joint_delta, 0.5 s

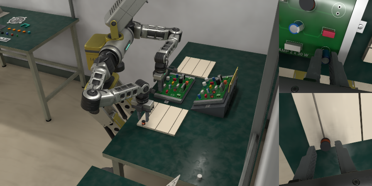R joints 105 85 -121 140 -101 79 -22, 267 -294 832, 0 0 -100, 98 -20 0, 34. L joints 80 16 -92 116 79 -89 -91, 304 -1 834, 0 0 -100, -20 -98 0, 14. Torso joints 344. Base. Camera 628 -1536 1936, -23 78 -59, 97 25 -5

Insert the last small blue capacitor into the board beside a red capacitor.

R465489481485460463505500 L491500491496487507499486 B500500500
